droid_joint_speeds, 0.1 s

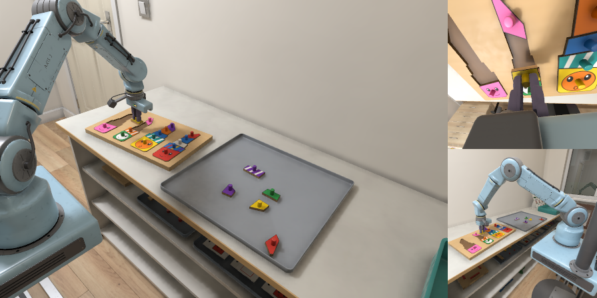R joints -39 53 -17 87 15 50 -12, 570 304 77, -1 9 -100, 12 -99 -10, 11. Torso joints 518. Base. Camera -6 -645 637, 64 54 -55, 66 -75 4

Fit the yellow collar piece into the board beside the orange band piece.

[0.01, 0.12, 0.04, -0.01, 0.07, -0.13, 0.01, 1.00, 0.000, 0.000, 0.000, 0.00]
